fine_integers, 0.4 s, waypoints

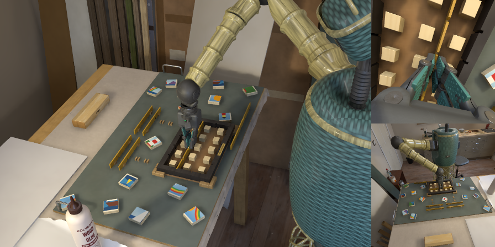R 612 -159 973, 0 8 -100, 100 2 0, 8. Base. Camera 86 961 2073, 34 -70 -63, -92 -38 -8
61167,-15917,97283,-21602,-22049,-910,798,0,0,0

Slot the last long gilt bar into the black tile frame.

60202,-17293,99637,-21624,-22092,-878,2200,6,0,3
